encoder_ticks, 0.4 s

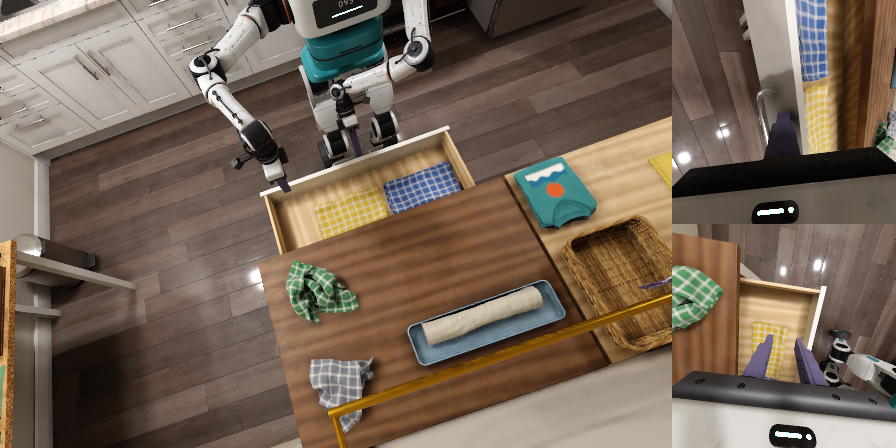R joints 103 47 -98 69 98 -95 -69, 555 -364 985, 0 0 -100, -100 0 0, 40. L joints 74 -10 -120 95 33 -86 33, 417 -85 747, 66 0 -75, 75 0 66, 0. Torso joints 341. Base. Camera 1137 -231 1976, -37 -2 -93, 30 94 -14
3221,2585,936,2832,3157,969,1267,40,2889,1933,681,3123,2425,1073,2425,0,341,0,0,2048

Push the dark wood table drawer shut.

3220,2582,935,2827,3158,969,1264,40,2891,1934,678,3110,2417,1082,2420,0,341,17,0,2048
